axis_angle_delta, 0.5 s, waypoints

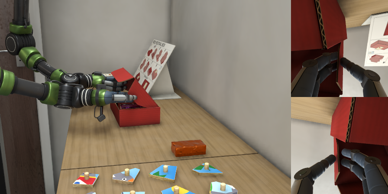R 465 -128 109, 95 30 -13, -32 92 -22, 11, tips 0 -16 144, 12 13 146, -12 10 146. L 466 106 109, 98 -15 -12, 17 96 21, 0, tips 0 8 144, 12 -8 147, -12 -4 146. Base. Camera 319 -1171 394, 18 95 -26, 98 -19 0

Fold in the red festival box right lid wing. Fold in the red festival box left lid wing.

right position: -5.5 -5.9 1.4; rotation: -0.84 -0.45 0.31 0.2; gripper: 3.9; thumb: 0.0 -1.5 0.1; index: 0.0 1.7 0.0; middle: 0.0 2.0 0.1
left position: 0.0 0.1 -0.2; rotation: 0.97 0.08 -0.22 0.7; gripper: 0.0; thumb: 0.0 -1.7 -0.9; index: 0.0 1.8 -0.9; middle: 0.0 1.0 -0.5
base: -0.1 0.0 0.0
